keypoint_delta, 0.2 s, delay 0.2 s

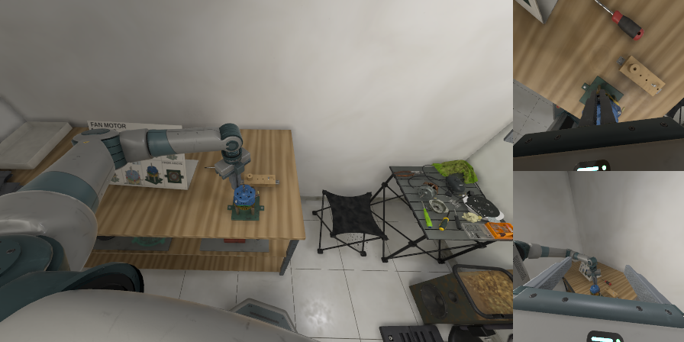R 406 208 208, -80 7 60, 59 27 76, 128. L -86 675 472, -1 100 -1, 73 1 69, 8. Base. Head 16 51. Camera 1643, 0 77 63, 100 0 0

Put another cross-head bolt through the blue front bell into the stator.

R500500500500500500500500500 L500498500508500509490499492 E501500
